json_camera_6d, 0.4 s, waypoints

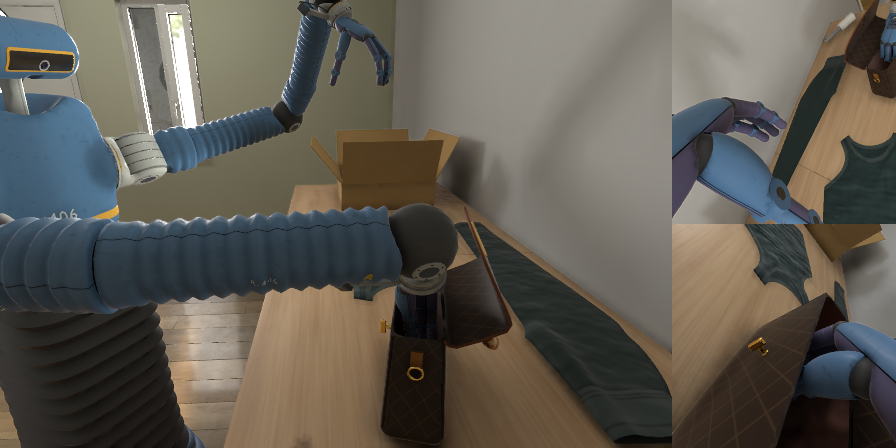R 123 188 578, 10 95 31, 23 -32 92, 17, tips 15 26 144, 23 59 142, 6 59 143, -10 53 137. L 50 -361 922, 1 94 33, -85 -16 49, 116, tips 15 27 139, 23 -111 142, 6 -111 142, -10 -112 137. Camera 1267, -2 -94 -33
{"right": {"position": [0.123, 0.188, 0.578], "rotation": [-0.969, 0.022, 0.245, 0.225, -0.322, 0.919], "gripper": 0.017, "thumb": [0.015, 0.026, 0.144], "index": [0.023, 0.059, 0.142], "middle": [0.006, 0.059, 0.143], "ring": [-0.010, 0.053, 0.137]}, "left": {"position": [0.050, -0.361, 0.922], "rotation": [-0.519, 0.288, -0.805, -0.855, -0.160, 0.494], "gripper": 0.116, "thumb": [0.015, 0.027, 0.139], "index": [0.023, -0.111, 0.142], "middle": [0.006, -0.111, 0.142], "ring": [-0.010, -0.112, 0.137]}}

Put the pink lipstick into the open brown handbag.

{"right": {"position": [0.125, 0.198, 0.581], "rotation": [-0.969, 0.027, 0.246, 0.224, -0.328, 0.918], "gripper": 0.002, "thumb": [0.015, 0.033, 0.145], "index": [0.022, 0.053, 0.140], "middle": [0.006, 0.053, 0.140], "ring": [-0.010, 0.053, 0.137]}, "left": {"position": [0.050, -0.361, 0.922], "rotation": [-0.519, 0.289, -0.805, -0.855, -0.159, 0.494], "gripper": 0.116, "thumb": [0.015, 0.027, 0.139], "index": [0.023, -0.111, 0.142], "middle": [0.006, -0.111, 0.142], "ring": [-0.010, -0.112, 0.137]}}
